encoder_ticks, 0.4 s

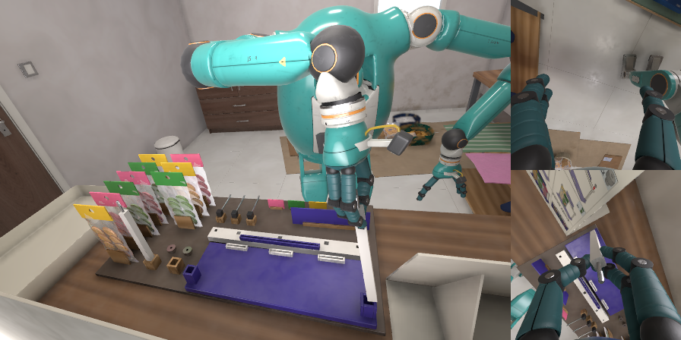R joints 99 47 -75 78 88 -80 94, 598 -111 1004, 23 7 -97, 74 -66 13, 0, tips 0 -11 144, 12 13 147, -12 0 144. L joints 26 75 -91 116 -161 42 -7, 117 364 589, 0 0 -100, -1 -100 0, 126, tips 0 75 145, 12 -74 147, -12 -74 147. Torso joints 472. Base. Camera 909 -218 1298, -85 -10 -52, -1 98 -18
3179,2578,1198,2935,3053,1142,3119,0,0,-11,144,12,13,147,-12,0,144,2341,2905,1008,3370,212,2525,1974,126,0,75,145,12,-74,147,-12,-74,147,472,0,0,2048

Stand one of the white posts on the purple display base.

3174,2572,1193,2929,3046,1145,3122,0,0,8,134,12,-15,132,-12,-2,143,2341,2905,1007,3370,212,2525,1974,126,0,75,145,12,-74,147,-12,-74,147,473,0,0,2048
